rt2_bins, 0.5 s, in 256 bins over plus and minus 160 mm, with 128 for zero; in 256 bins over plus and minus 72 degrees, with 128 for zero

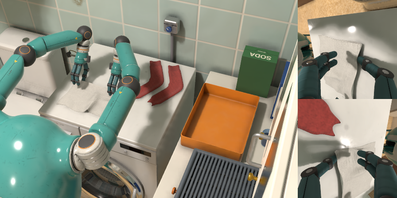R 558 -81 882, -47 0 -88, -88 1 47, 49, tips 0 -33 145, 12 32 146, -12 33 147. L 560 112 888, -47 0 -89, 89 -1 -47, 50, tips 0 34 145, 12 -33 147, -12 -33 147. Base. Camera -564 -744 2181, 63 28 -72, 37 -93 -3

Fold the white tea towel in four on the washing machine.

0 134 130 151 127 120 127 152 128 128 128 128 128 128 128 128 128 138 129 150 128 120 127 153 128 128 128 128 128 128 128 128 128 128 128 128
